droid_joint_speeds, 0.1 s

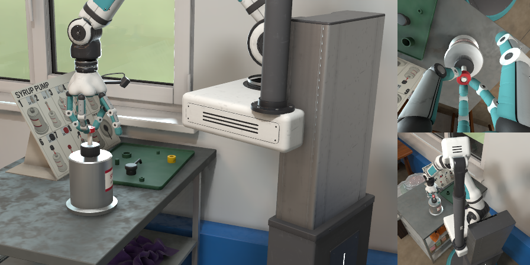R joints -24 29 113 0 38 -62, 505 199 232, -1 0 -100, 7 100 0, 22, tips 0 -21 147, 89 -29 145, 11 15 147, -10 14 146, -89 -29 146. Torso joints 822. Base. Camera -700 1194 692, 61 -74 -29, -76 -64 2

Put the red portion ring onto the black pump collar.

[0.00, 0.15, -0.01, 0.00, -0.14, 0.00, 0.96, 0.000, 0.000, 0.000, 0.000, 0.000, 0.000, 0.000, 0.000, 0.000, 0.000, 0.000, 0.000, 0.000, 0.000, 0.000, 0.000, 0.000, 0.000, 0.00]
